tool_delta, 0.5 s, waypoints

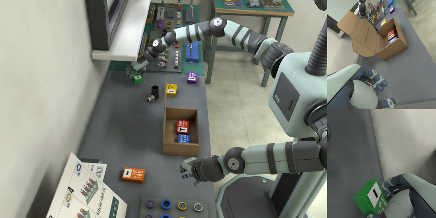R -114 877 1257, -23 96 17, -85 -11 -52, 45, tips 13 7 104, 18 65 105, 3 66 105, -11 66 102. L 121 807 587, 1 100 1, 45 0 -89, 24, tips 13 -21 104, 17 -58 105, 4 -58 105, -10 -58 102. Base. Camera 936, 2 66 76, 100 -3 0

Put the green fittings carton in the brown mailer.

R555445426500501498486t499514499i500495500m500497500r500499500 L500500500500499500501t500500500i500500500m500501500r500501500 B500500500
